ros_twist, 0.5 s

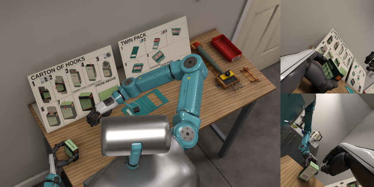R 399 -107 199, 6 52 -86, 12 85 52, 8, tips 15 35 125, 21 58 126, 4 58 125. L 418 9 73, 6 -100 3, -100 -6 -1, 58, tips 15 -10 124, 21 -83 126, 3 -83 125. Base. Camera -318 417 1567, 42 -45 -79, -65 -76 9

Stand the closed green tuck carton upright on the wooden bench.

right_twist: {linear: {x: 0.000, y: 0.000, z: 0.000}, angular: {x: 0.00, y: 0.00, z: 0.00}}
right_gripper: {position: 0.008}
right_thumb: {thumb_x: 0.000, thumb_y: 0.000, thumb_z: 0.000}
right_index: {index_x: 0.000, index_y: 0.000, index_z: 0.000}
right_middle: {middle_x: 0.000, middle_y: 0.000, middle_z: 0.000}
left_twist: {linear: {x: -0.001, y: 0.000, z: -0.018}, angular: {x: -0.02, y: -0.03, z: -0.02}}
left_gripper: {position: 0.043}
left_thumb: {thumb_x: -0.001, thumb_y: 0.030, thumb_z: 0.008}
left_index: {index_x: 0.001, index_y: -0.017, index_z: 0.004}
left_middle: {middle_x: 0.002, middle_y: -0.011, middle_z: 0.002}
cmd_vel: {linear: {x: 0.000, y: 0.000}, angular: {z: 0.000}}
